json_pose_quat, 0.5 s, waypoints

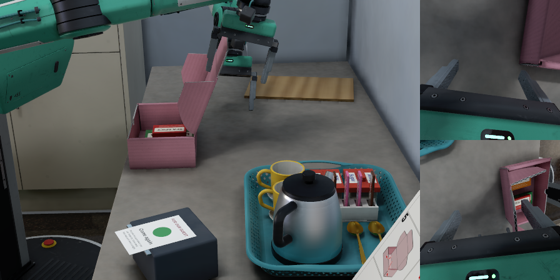R 671 12 1005, -22 -11 -97, -88 -39 25, 110. L 573 180 856, 10 -42 -90, -92 -38 8, 110. Base. Camera 1208 -1266 1460, -39 83 -41, 91 42 -3
{"right": {"position": [0.671, 0.012, 1.005], "rotation": [0.109, 0.832, -0.540, -0.064], "gripper": 0.110}, "left": {"position": [0.573, 0.180, 0.856], "rotation": [0.151, 0.816, -0.534, 0.159], "gripper": 0.110}, "base": [0.000, 0.000, 0.000]}

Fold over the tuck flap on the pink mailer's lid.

{"right": {"position": [0.626, 0.021, 0.986], "rotation": [0.150, 0.826, -0.535, -0.092]}, "left": {"position": [0.573, 0.179, 0.856], "rotation": [0.150, 0.818, -0.531, 0.160]}}
